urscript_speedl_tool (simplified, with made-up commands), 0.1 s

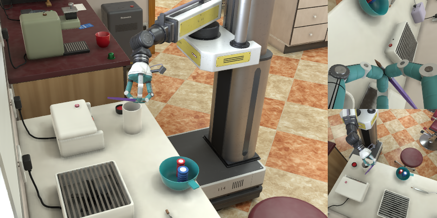R -80 749 1213, -2 62 -78, -80 -48 -36, 3, tips 0 -8 132, 12 6 133, -6 4 133. Camera 929, 1 54 84, 100 -1 0

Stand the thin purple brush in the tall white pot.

speedl(in_tool([0.004, 0.053, -0.029, 0.04, 0.25, 1.38]), a=5)
rq_move(255)
set_thumb([0.000, 0.000, 0.000])
set_index([0.000, 0.000, 0.000])
set_middle([0.000, 0.000, 0.000])
